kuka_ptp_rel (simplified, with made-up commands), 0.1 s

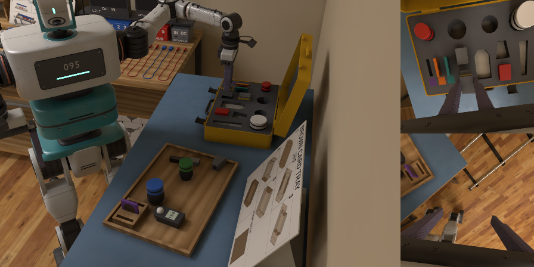R joints 118 57 -97 118 -69 97 -118, 372 -236 219, 0 0 -100, 0 -100 0, 128. L joints 85 136 -83 116 95 -91 29, 119 587 117, 0 -1 -100, 74 -67 1, 31. Torso joints 373. Base. Camera 1299 -187 934, -70 38 -60, 48 88 0

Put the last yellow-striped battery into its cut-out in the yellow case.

L: GRIP(0.0)
